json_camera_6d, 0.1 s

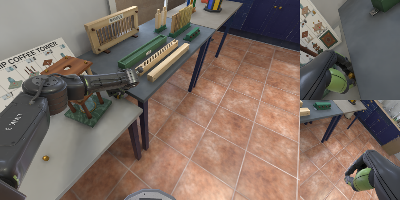R 491 -172 426, 0 66 75, 37 -70 62, 0, tips 14 41 123, 18 52 125, 7 44 68, -10 41 61, -22 40 55. L -175 -22 768, -6 63 78, 85 44 -29, 10, tips 15 -34 124, 24 -59 125, 6 -60 126, -10 -40 61, -21 -39 55. Base. Camera 1303, 0 -66 -75
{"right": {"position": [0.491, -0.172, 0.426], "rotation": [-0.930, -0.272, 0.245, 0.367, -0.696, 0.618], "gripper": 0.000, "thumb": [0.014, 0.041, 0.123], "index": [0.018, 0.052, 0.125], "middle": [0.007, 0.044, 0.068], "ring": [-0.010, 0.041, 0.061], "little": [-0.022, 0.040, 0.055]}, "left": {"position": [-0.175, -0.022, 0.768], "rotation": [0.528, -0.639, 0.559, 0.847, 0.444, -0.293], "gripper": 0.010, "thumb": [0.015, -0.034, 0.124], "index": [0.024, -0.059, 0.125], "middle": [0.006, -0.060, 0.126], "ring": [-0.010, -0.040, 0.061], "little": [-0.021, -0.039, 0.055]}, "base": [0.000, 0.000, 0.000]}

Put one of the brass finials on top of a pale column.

{"right": {"position": [0.491, -0.172, 0.426], "rotation": [-0.930, -0.272, 0.245, 0.367, -0.695, 0.618], "gripper": 0.000, "thumb": [0.015, 0.044, 0.122], "index": [0.018, 0.050, 0.125], "middle": [0.007, 0.044, 0.069], "ring": [-0.010, 0.042, 0.061], "little": [-0.021, 0.040, 0.055]}, "left": {"position": [-0.175, -0.025, 0.762], "rotation": [0.529, -0.639, 0.558, 0.847, 0.444, -0.294], "gripper": 0.000, "thumb": [0.016, -0.047, 0.120], "index": [0.023, -0.053, 0.123], "middle": [0.006, -0.052, 0.122], "ring": [-0.010, -0.040, 0.058], "little": [-0.021, -0.039, 0.053]}, "base": [0.000, 0.000, 0.000]}
